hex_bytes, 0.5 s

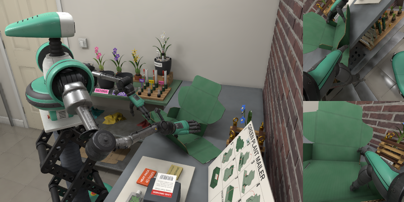R 144 760 1128, 19 82 54, 94 -31 15, 96, tips -5 -3 122, 24 130 107, 0 132 107, -13 131 104, -31 125 84. L -120 772 1334, -9 99 5, -82 -10 56, 96, tips 15 -21 125, 27 -144 97, 5 -152 104, -9 -32 67, -20 -34 62. Base. Camera 1650, -2 45 89, 100 4 0

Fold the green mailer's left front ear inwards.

80080080080080080000080080080080080080080080080080080080080080080076278C7DB7FC7F18DA0008008008008008008007E87DE7DC800800800800800800800800800
